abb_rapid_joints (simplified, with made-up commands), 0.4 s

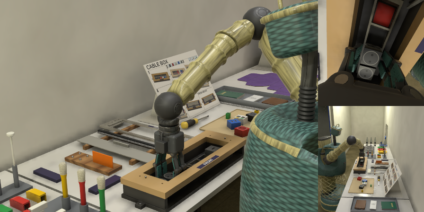R joints 130 11 72 125 121 63 -7, 432 145 45, 0 -1 -100, -96 -28 0, 56. Torso joints 367. Base. Camera -621 964 698, 77 -57 -30, -60 -80 -2
MoveAbsJ [130.3,11.0,71.8,124.5,120.9,63.1,-7.0], v10, fine, tool0;
g_MoveTo 55.8;
Set_torso [366.6];
Set_base [0.0,0.0,0.0];

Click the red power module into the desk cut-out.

MoveAbsJ [131.9,13.1,74.7,123.1,124.7,67.1,-9.9], v150, fine, tool0;
Set_base [0.1,0.0,0.0];
